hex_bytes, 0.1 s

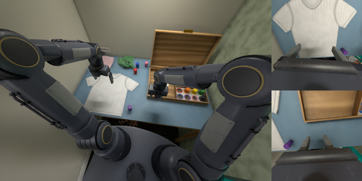R 130 598 327, 0 100 0, 99 0 -14, 47. L -214 532 431, 0 100 0, 96 0 -29, 110. Base. Head 17 57. Camera 706, 0 84 54, 100 0 0

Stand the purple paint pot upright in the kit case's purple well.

7A47147FE7F97FF8019338007FC802800800800000800800800800800
